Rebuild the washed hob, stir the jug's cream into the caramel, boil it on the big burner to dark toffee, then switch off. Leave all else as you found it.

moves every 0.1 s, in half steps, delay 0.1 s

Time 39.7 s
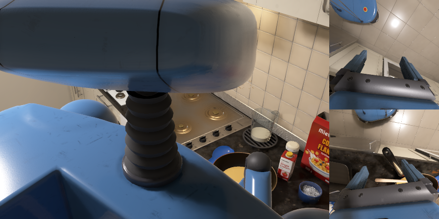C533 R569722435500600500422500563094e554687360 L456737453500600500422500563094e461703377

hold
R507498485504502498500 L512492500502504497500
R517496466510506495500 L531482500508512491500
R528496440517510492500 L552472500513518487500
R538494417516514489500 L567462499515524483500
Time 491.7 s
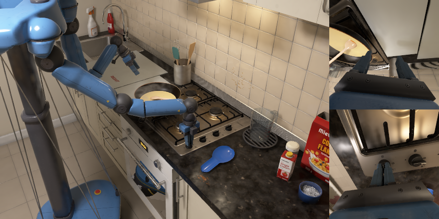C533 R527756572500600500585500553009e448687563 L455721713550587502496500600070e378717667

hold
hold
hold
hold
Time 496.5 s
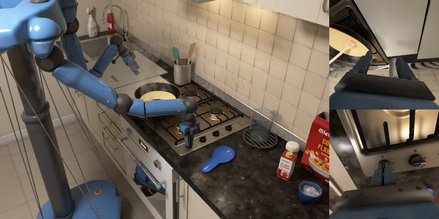C533 R527756572500600500585500553009e448687563 L455721713550587502496500600070e378717667

hold
hold
hold
hold
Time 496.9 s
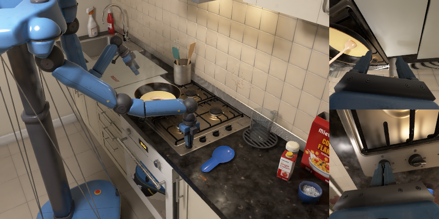C533 R527756572500600500585500553009e448687563 L455721713550587502496500600070e378717667

hold
hold
hold
hold
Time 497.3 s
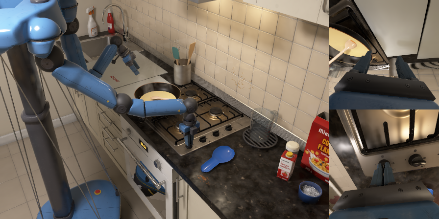C533 R527756572500600500585500553009e448687563 L455721713550587502496500600070e378717667

hold
hold
hold
hold
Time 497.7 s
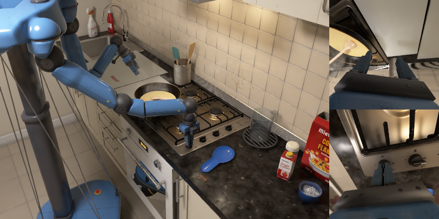C533 R527756572500600500585500553009e448687563 L455721713550587502496500600070e378717667

hold
hold
hold
hold
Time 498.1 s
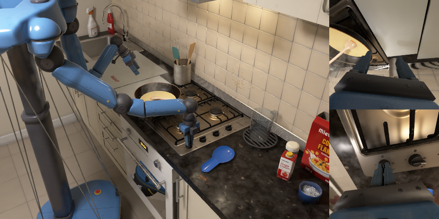C533 R527756572500600500585500553009e448687563 L455721713550587502496500600070e378717667

hold
hold
hold
hold
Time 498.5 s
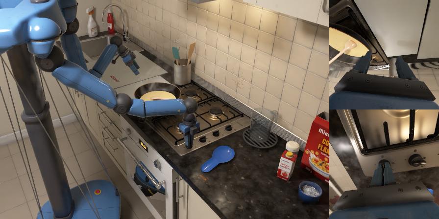C533 R527756572500600500585500553009e448687563 L455721713550587502496500600070e378717667

hold
hold
hold
hold
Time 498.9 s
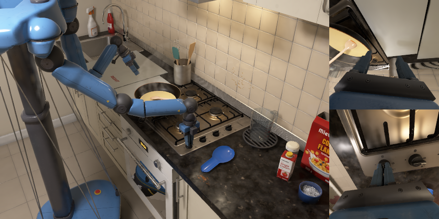C533 R527756572500600500585500553009e448687563 L455721713550587502496500600070e378717667

hold
hold
hold
hold
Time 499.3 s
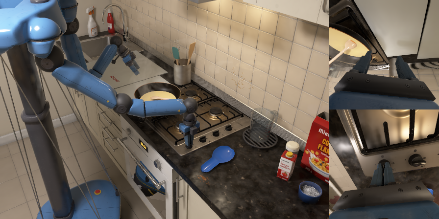C533 R527756572500600500585500553009e448687563 L455721713550587502496500600070e378717667

hold
hold
hold
hold
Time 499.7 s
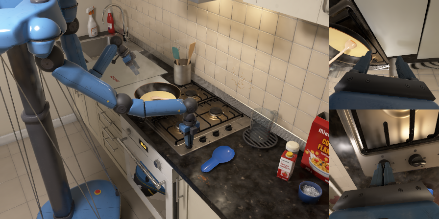C533 R527756572500600500585500553009e448687563 L455721713550587502496500600070e378717667

hold
hold
hold
hold
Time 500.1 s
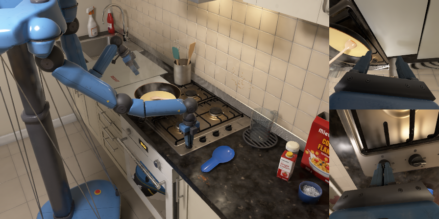C533 R527756572500600500585500553009e448687563 L455721713550587502496500600070e378717667

hold
hold
hold
hold
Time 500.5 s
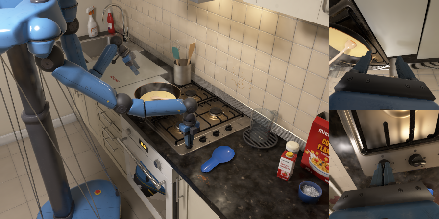C533 R527756572500600500585500553009e448687563 L455721713550587502496500600070e378717667

hold
hold
hold
hold
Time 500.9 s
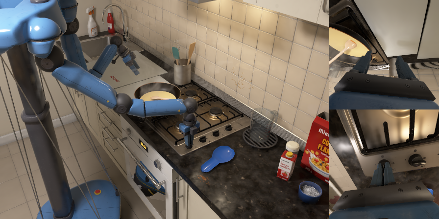C533 R527756572500600500585500553009e448687563 L455721713550587502496500600070e378717667

hold
hold
hold
hold
